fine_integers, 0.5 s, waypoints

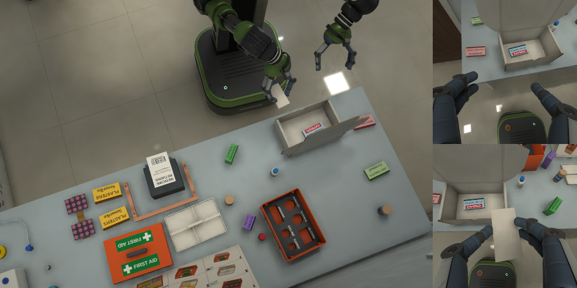R 528 -61 984, 58 0 -81, 14 -99 9, 37, tips 0 -28 145, 12 24 146, -12 29 147. L 468 160 978, 61 -10 -78, -18 -98 -2, 90, tips 0 54 145, 12 -53 146, -12 -53 147. Base. Camera 980 -409 2238, -26 7 -96, 26 97 0
52848,-6072,98369,29381,2487,9394,3697,0,-2779,14519,1151,2352,14608,-1152,2903,14697,46820,15972,97833,29160,-2661,10156,8976,0,5377,14519,1151,-5309,14627,-1152,-5309,14674,0,0,0

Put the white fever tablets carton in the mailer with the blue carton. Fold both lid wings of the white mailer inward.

53089,-6898,98169,29472,2452,9374,2163,0,-2205,14407,1151,2118,14568,-1152,2043,14554,47055,15162,97850,29246,-2714,10126,8986,0,5404,14516,1152,-5332,14634,-1152,-5378,14639,140,-331,3
